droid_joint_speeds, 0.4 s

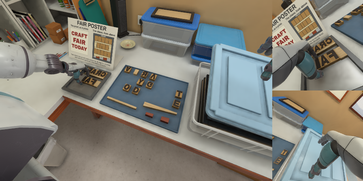R joints 92 49 -53 124 58 -100 60, 651 -168 1199, 0 0 -100, 100 0 0, 119, tips 21 -14 152, 30 130 154, 6 130 155. L joints 82 96 -102 105 42 -18 54, 499 649 815, 3 -1 -100, -99 -14 -3, 38, tips 21 -18 153, 21 -97 155, 9 -56 87. Torso joints 504. Camera 164 37 1464, 52 30 -80, 50 -87 0

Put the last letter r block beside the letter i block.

[-0.01, 0.00, 0.00, -0.01, 0.00, 0.01, 0.00, 0.00, 0.000, 0.000, 0.000, 0.000, 0.000, 0.000, 0.000, 0.000, 0.000, 0.24, 0.07, 0.02, 0.16, 0.34, -0.26, -0.33, 0.69, 0.000, -0.003, 0.000, 0.000, 0.000, 0.000, 0.000, 0.002, 0.008, 0.001]
